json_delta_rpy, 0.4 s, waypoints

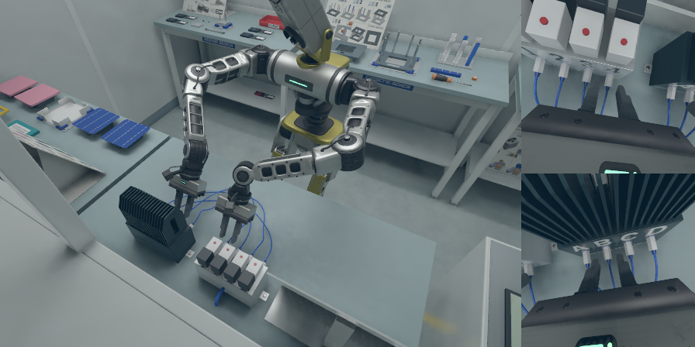R 661 -72 73, 57 9 -82, 15 -99 0, 30. L 635 112 72, 53 8 -84, 15 -99 0, 30. Base. Camera 939 490 848, -53 -43 -73, -62 78 -1

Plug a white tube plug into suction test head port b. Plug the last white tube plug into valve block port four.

{"right": {"position": {"x": -55.5, "y": -23.9, "z": 53.4}, "rotation": {"roll": 0.1, "pitch": -0.2, "yaw": 0.1}, "grip": 0.69}, "left": {"position": {"x": -60.6, "y": 5.6, "z": 53.8}, "rotation": {"roll": -0.4, "pitch": 0.2, "yaw": 0.0}, "grip": 0.69}}
